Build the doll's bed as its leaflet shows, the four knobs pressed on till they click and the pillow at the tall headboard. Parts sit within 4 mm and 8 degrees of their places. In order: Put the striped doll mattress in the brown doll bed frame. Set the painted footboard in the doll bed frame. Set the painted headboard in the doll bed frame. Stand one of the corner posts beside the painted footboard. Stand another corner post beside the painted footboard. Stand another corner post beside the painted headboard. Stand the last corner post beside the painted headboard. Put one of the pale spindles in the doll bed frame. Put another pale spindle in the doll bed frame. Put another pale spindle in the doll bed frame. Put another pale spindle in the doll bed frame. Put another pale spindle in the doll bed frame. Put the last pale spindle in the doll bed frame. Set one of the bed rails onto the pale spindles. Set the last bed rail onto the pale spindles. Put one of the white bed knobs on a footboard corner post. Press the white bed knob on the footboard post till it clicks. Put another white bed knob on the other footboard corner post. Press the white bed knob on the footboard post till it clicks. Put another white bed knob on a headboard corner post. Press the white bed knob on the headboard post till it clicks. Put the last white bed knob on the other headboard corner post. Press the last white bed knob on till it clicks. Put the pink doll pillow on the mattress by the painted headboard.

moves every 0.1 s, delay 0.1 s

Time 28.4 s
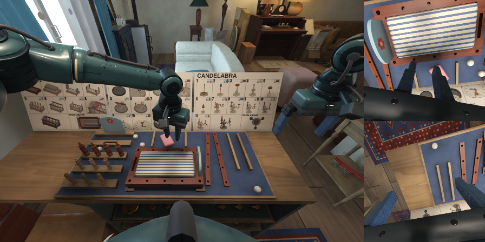C542 R578579320500600500400500501110e622523260 L482602340500600500410500544030e419522305 E500541

L457499521500519501500
L457498521500519500500
L458499521500519500500
L457500521500519501500e482504493
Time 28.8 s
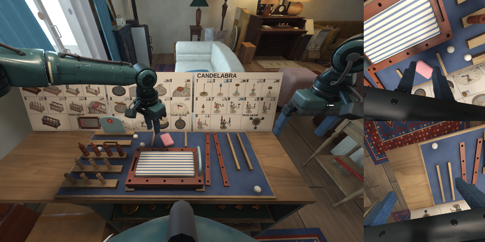C542 R578579320500600500400500501110e622523260 L463602349500600499426501567030e408526302 E500541

L457499521501519500500
L457498521501519500500
L457499521500519501500
L458500521500519501500
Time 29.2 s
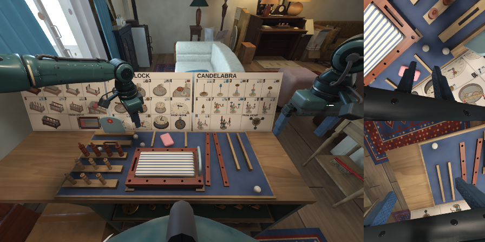C542 R578579320500600500400500501110e622523260 L447602357500600500445500584030e402528300 E500541

L458499521500519500500e494505497
L457499520500519500500
L457499521501519501500
L458500520501519501500
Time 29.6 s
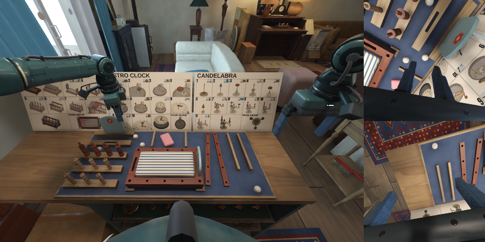C542 R578579320500600500400500501110e622523260 L426601367500600499474501597030e399532299 E500541

L459501519500518500500
L468505516500514500500
L479510511500510501500
L490507505
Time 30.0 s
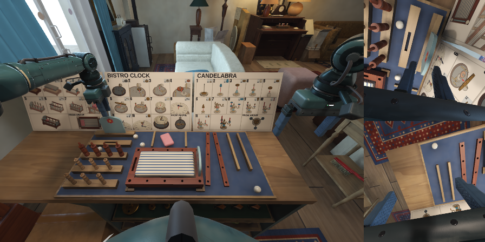C542 R578579320500600500400500501110e622523260 L410603375500600499497501600030e402538302 E500541

hold
L500500500501501500500
hold
L500500501500500500500
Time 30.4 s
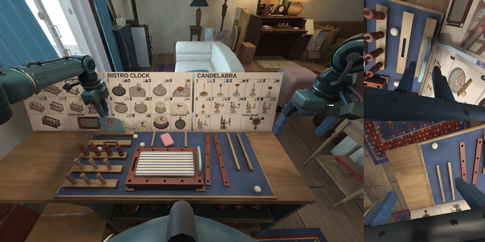C542 R578579320500600500400500501110e622523260 L409604375500600499501501600030e402538302 E500541

hold
hold
L506513500
L510526500
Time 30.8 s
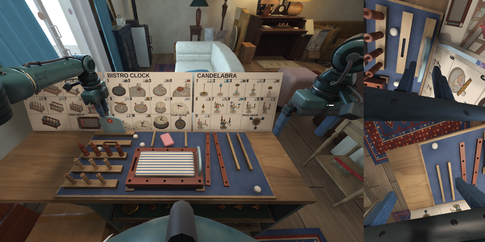C542 R578579320500600500400500501110e622523260 L409604375500600499501501600030e403538302 E500541

L508531500e506512504
L503527500
L500517500
hold
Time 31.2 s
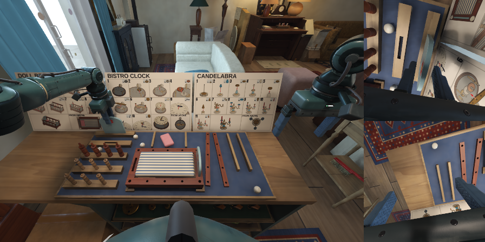C542 R578579320500600500400500501110e622523260 L412617375500600499501501600030e405545303 E500541

hold
L500499500500500500470
hold
hold
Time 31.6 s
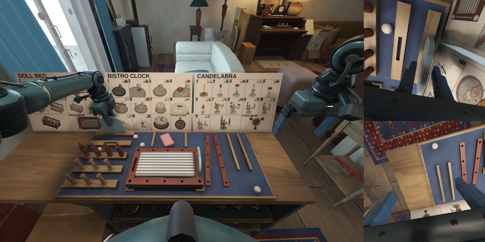C542 R578579320500600500400500501110e622523260 L411618375500600499501501600020e405545303 E500541

hold
hold
hold
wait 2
L500486500
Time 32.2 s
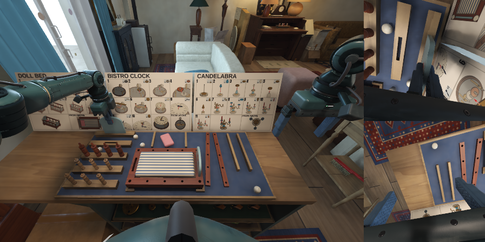C542 R578579320500600500400500501110e622523260 L411618375500600499501501600007e405545303 E500541

L501472498500498500500
L505462493500493500500
L510462487500488500500e484472489
L513469482500485500500
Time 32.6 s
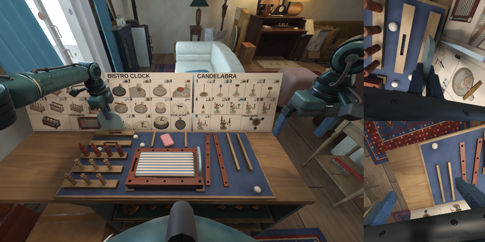C542 R578579320500600500400500501110e622523260 L412608374499600500496500600007e402539301 E500541

L514478480500483500500
L515484480499482499500
L515486480499481499500
L515486480499481500500
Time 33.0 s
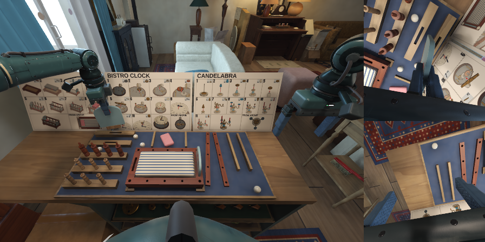C542 R578579320500600500400500501110e622523260 L418596366500600500472500596007e395529296 E500541

L515486480500481500500
L515486480500482500500e493486490
L515487480500482500500e495485491
L515488480499481500500
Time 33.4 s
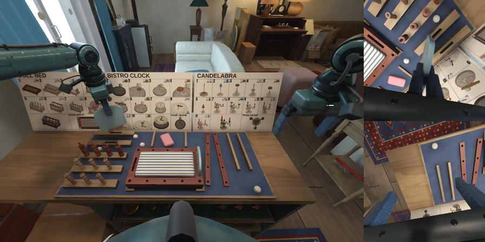C542 R578579320500600500400500501110e622523260 L425590357499600500446500584007e391524292 E500541

L515490480499481499500
L516494480500482499500
L516499480500482500500
L515503480499482500500
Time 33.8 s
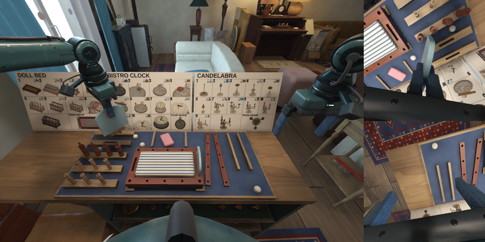C542 R578579320500600500400500501110e622523260 L432586349500600500425500566007e389520288 E500541

L515505480499481500500
L515510480500481500500e499497498
L515515480500482500500e500497499
L515519480500482499500e501498500
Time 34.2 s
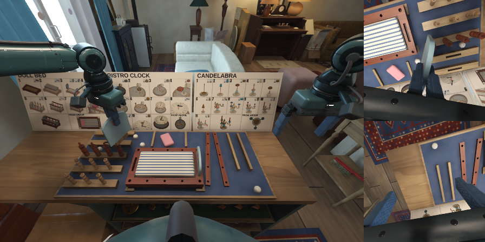C542 R578579320500600500400500501110e622523260 L439590339499600500408499539007e388518287 E500541

L515520481500482499500e502501502
L515520481500482500500
L515520481499482500500
L512519484499485500500
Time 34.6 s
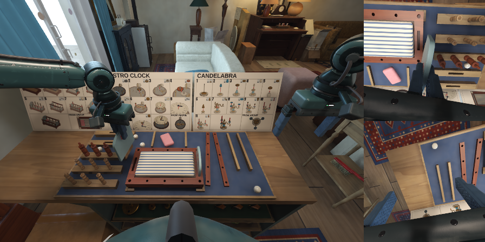C542 R578579320500600500400500501110e622523260 L445597331499600500401500517007e389519288 E500541

L508517489500490500500
L504510495
L501503499500499500500
hold
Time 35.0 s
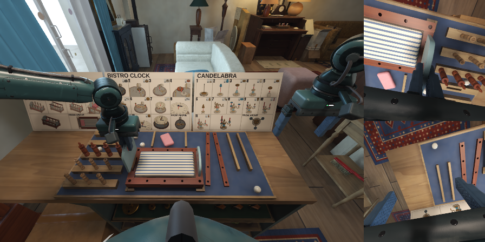C542 R578579320500600500400500501110e622523260 L449604326499600499400499501007e390520290 E500541

hold
L500500500
L500502500
L500504500
L500505500
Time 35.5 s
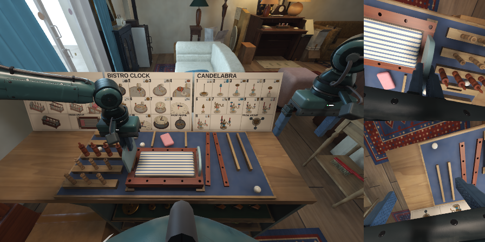C542 R578579320500600500400500501110e622523260 L449605326499600499400499501007e390520290 E500541

L500505500
L500505500
L500505500
L500505500
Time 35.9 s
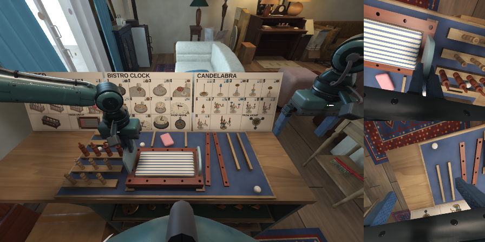C542 R578579320500600500400500501110e622523260 L449607326499600499400499501007e391522290 E500541

L500505500
L500505500
L500505500
L500505500
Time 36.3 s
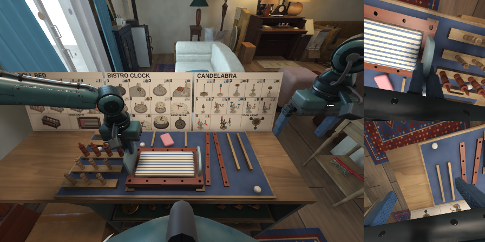C542 R578579320500600500400500501110e622523260 L449609326499600499400499501007e391523291 E500541

L500504500
hold
hold
hold
L500500500500499500523
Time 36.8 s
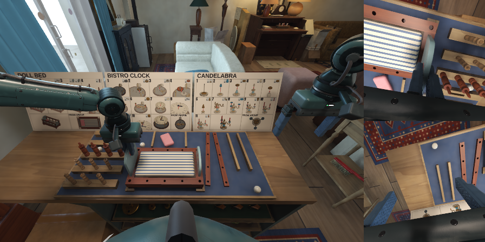C542 R578579320500600500400500501110e622523260 L449611326499600499400499501007e391524291 E500541

hold
hold
hold
hold
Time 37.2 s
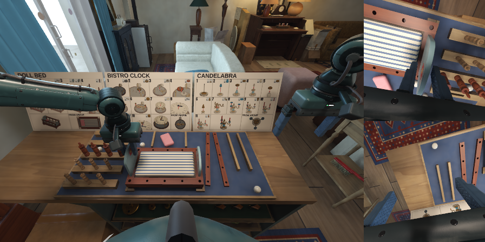C542 R578579320500600500400500501110e622523260 L449611326499600499400499500030e391524291 E500541

hold
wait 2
L500489500
L499477500500500500504
L494469504
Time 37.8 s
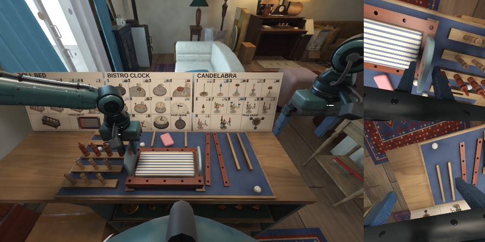C542 R578579320500600500400500501110e622523260 L449608326499600499400499500030e391523291 E500541

L487471509
L477483519
L468499527
L467516527500501500500
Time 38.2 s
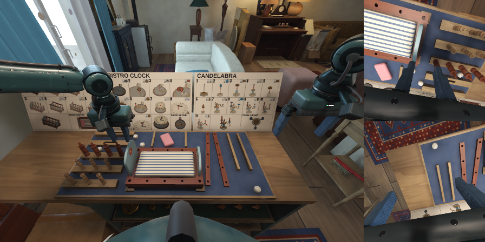C542 R578579320500600500400500501110e622523260 L441598333500600499400500500034e387520287 E500541

L471525523
L480526515
L489521509
L496511504
